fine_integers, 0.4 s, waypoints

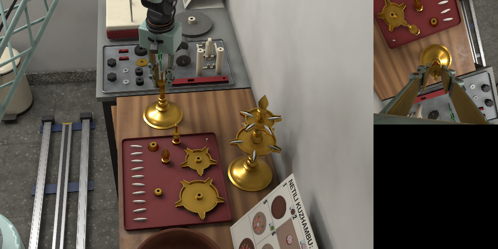R 665 -529 170, 0 0 -100, 45 89 0, 32. Camera -563 -461 1283, 67 -9 -74, -11 -99 2
66499,-52910,17020,7297,30540,-33,3179

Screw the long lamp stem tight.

66465,-52891,17114,7204,30564,-34,4210
